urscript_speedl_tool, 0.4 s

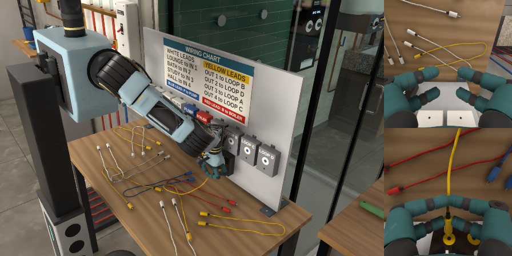R 98 823 1054, 1 100 1, -63 0 78, 0, tips 19 -5 108, 19 6 109, -19 11 107, -19 -11 107. L -332 671 1437, 3 100 2, -63 0 78, 24, tips 19 20 109, 19 -20 109, -19 -20 109, -19 20 109. Base. Camera 884, 0 49 87, 100 -1 0

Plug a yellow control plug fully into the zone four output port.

speedl(in_tool([-0.017, 0.002, 0.000, 0.00, 0.00, 0.00]), a=5) # right
rq_move(255) # right
set_thumb([0.000, 0.000, 0.000]) # right
set_index([0.000, 0.000, 0.000]) # right
set_middle([0.000, 0.000, 0.000]) # right
set_ring([0.000, 0.000, 0.000]) # right
speedl(in_tool([0.000, 0.000, 0.000, 0.00, 0.00, 0.00]), a=5) # left
rq_move(201) # left
set_thumb([0.000, 0.000, 0.000]) # left
set_index([0.000, 0.000, 0.000]) # left
set_middle([0.000, 0.000, 0.000]) # left
set_ring([0.000, 0.000, 0.000]) # left
set_base([0.000, 0.000, 0.000])
